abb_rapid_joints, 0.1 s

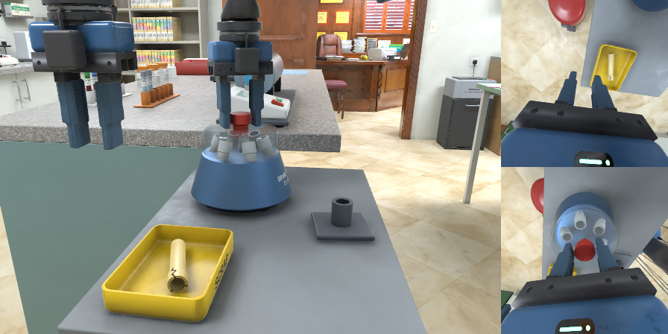R joints -26 42 49 0 -91 -105, 609 44 141, 0 0 -100, -75 -66 0, 43. L joints 7 45 47 0 -92 96, 678 295 163, 0 0 -100, -97 -23 0, 31. Torso joints 816. Base. Camera 345 634 271, 37 -88 -31, -92 -38 0
T_ROB_R: MoveAbsJ [-26.2,42.0,49.1,-0.3,-91.0,-104.9], vmax, fine, tool0;
T_ROB_R: g_MoveTo 42.6;
T_ROB_L: MoveAbsJ [7.4,45.3,46.8,-0.2,-92.0,95.8], vmax, fine, tool0;
T_ROB_L: g_MoveTo 30.5;
Set_torso [816.5];
Set_base [0.0,0.0,0.0];

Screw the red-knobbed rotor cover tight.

T_ROB_R: MoveAbsJ [-26.2,42.0,49.1,-0.2,-91.0,-115.9], vmax, fine, tool0;
T_ROB_R: g_MoveTo 2.6;
Set_base [0.0,0.1,0.0];
